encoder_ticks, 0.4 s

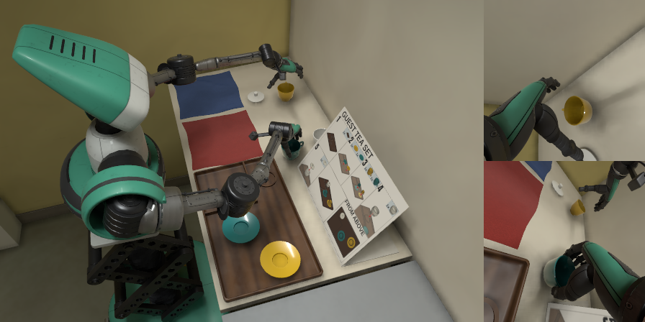R joints 73 -3 -83 53 63 -43 -16, 580 164 55, 25 -8 -97, 35 94 1, 66, tips 15 8 124, 21 89 126, 4 89 126, -13 85 121, -28 87 109. L joints 70 43 -59 46 46 -53 12, 673 488 98, -5 25 -97, -98 -18 0, 96, tips 15 29 113, 21 -122 113, 4 -122 115, -13 -123 111, -29 -119 90. Torso joints 284. Base. Camera 193 -795 1142, 13 65 -75, 96 -26 -5
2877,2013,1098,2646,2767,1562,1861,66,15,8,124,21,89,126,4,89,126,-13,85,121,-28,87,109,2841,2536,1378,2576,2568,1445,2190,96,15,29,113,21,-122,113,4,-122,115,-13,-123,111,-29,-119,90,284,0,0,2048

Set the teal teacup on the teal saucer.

2897,2040,1106,2706,2754,1528,1901,51,15,20,124,21,83,126,4,83,125,-13,82,121,-27,86,109,2840,2538,1378,2579,2567,1444,2192,96,15,29,113,21,-122,113,4,-122,115,-13,-123,111,-29,-119,91,284,0,0,2048
